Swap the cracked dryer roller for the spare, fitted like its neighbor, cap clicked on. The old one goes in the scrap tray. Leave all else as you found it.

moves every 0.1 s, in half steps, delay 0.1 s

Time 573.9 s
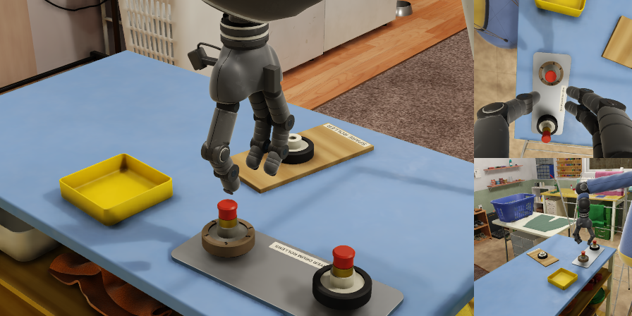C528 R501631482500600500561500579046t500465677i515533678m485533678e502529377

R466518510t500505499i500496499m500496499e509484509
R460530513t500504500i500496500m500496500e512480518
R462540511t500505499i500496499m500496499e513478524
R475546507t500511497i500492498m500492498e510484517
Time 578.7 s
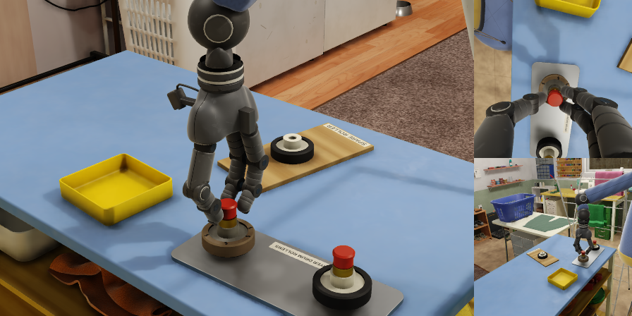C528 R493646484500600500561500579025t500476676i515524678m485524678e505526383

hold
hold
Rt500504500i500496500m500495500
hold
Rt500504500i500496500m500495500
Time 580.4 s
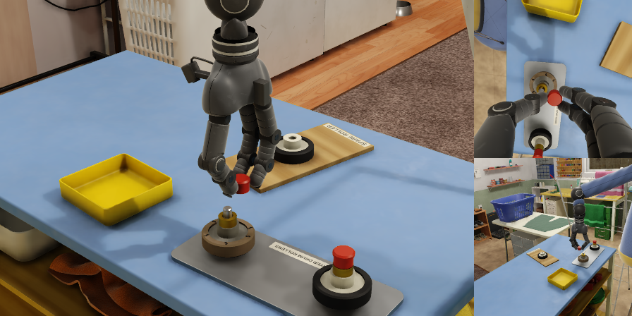C528 R499639492500600500561500579018t500479676i515520678m485520678e508519389

R563508579t500507498m500494498e508492576
R547526560t500508497i500494498m500493497
R528542536t500509497i500493498m500492497
R510552513502502498500
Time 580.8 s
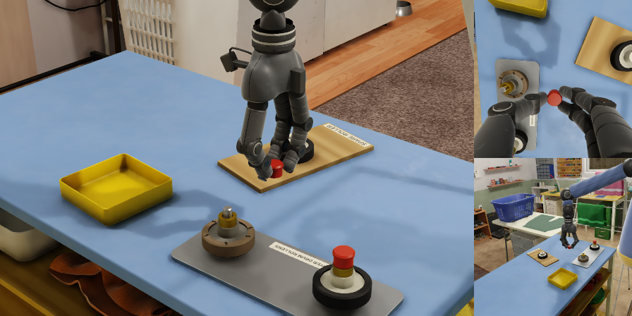C528 R511643506499600499561501579018t500479676i515520678m485520678e510517405

R500552502t500510497
R496550498
R496548499
R496546499t500506497i500495498m500494498e492522513
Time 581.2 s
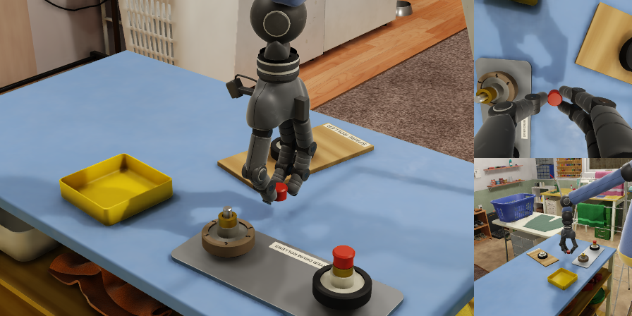C528 R512654507500600500562500579018t500480676i515520678m485520678e508523409

R498538502
R498526500t500507497
Rt500507498
hold
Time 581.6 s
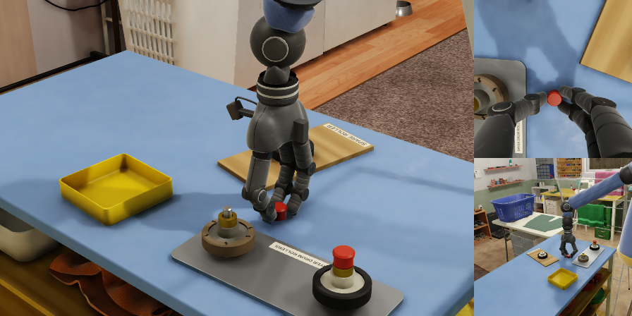C528 R512662507500600500562500579018t500479676i515520678m485520678e507527411

R498496500
hold
Rt500504499i500498499m500497499
R498498502t500500499i500499500m500499500
Rt500498500i500501500m500502500
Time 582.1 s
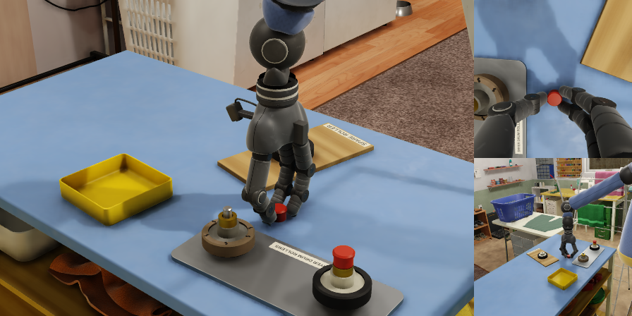C528 R512662507500600500562500579018t500479676i515520678m485520678e507527410

Rt500497500i500503500m500503500
R498490500t500497500i500504500m500504500
R498474500t500495500i500506500m500506500
R496454499i500504500m500504500
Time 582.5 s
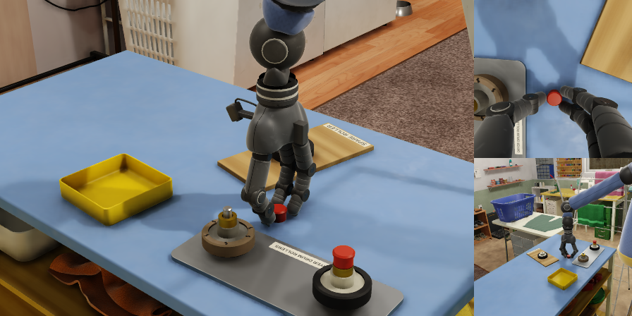C528 R512662507500600500562500579024t500476676i515523678m485523678e507527410

R496436499
R498426500
R498422500e513460494
R496432499e511466495
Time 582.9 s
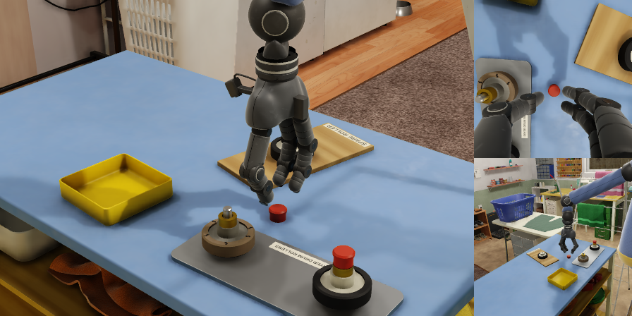C528 R512650507500600501562499578032t500472676i515526678m485526678e508522407

R498446500
R498468500
R498482502
hold
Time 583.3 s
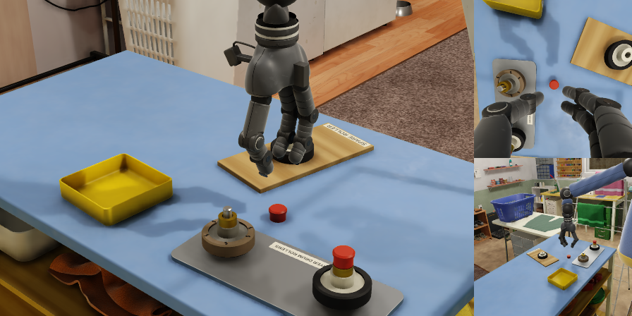C528 R512639507500600501562499578032t500472676i515526678m485526678e510516406

hold
hold
Rt500497502i500503502m500503501
R498498500t500482506i500518505m500519505
Rt500463506i500535505m500541505
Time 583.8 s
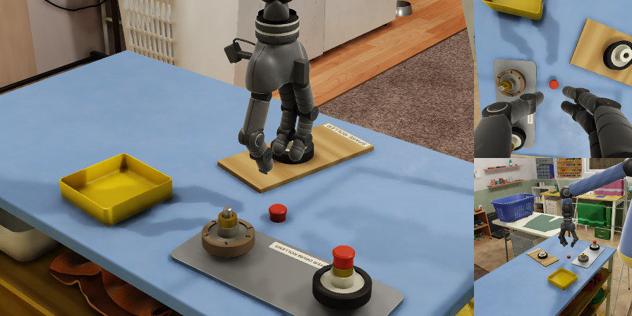C528 R512639507500600500562500578033t500471677i515527678m485527679e510516406

Rt500445500i500553500m500550501
Rt500454495i500548495m500546495
hold
Rt500488496m500514496
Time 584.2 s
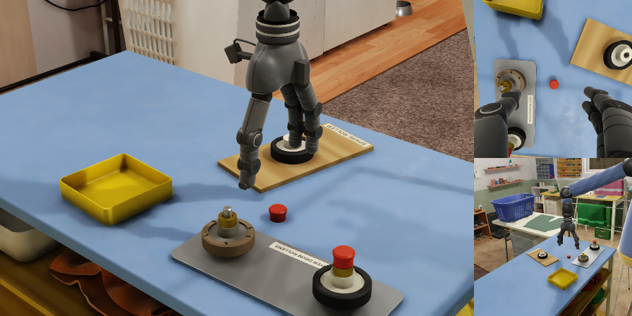C528 R512639507500600500562500578134t500420681i515577682m485576682e510516406

Rt500495498
Rm500502499
R493496495t500508499i500492500m500493499
R486496486t500512500i500488500m500489500
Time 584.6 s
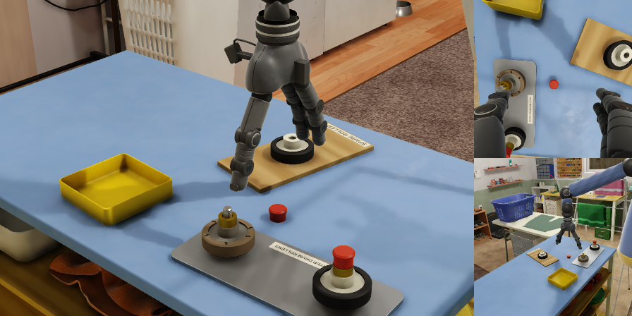C528 R512639507500600500562500578152t500408677i515590678m485590679e510516406

R479496477t500512500i500488500m500489500
R477496475t500510500i500489500m500489500
R477498475t500507500i500489500m500489500
R477498475t500506500i500489500m500490500
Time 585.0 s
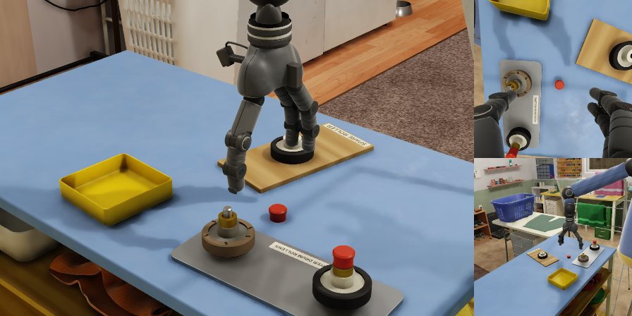C528 R509639503500600500562500578132t500422677i515576678m485577679e510516402

R477498475t500505500i500489500m500489500
R477498475t500506500i500489500m500489500
R477498475t500507500i500489500m500489500
R477498475t500508500i500489500m500489500e499496478
